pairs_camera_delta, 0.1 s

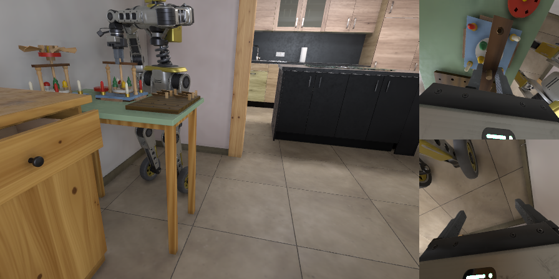R -525 -157 1928, 4 92 40, -91 -13 39, 110. L -473 -409 1197, -4 94 35, 22 -34 92, 29. Base. Camera 1032, 4 -93 -36

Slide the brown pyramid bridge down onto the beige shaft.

L: position x=+0 y=+1 z=+1 grip=-29
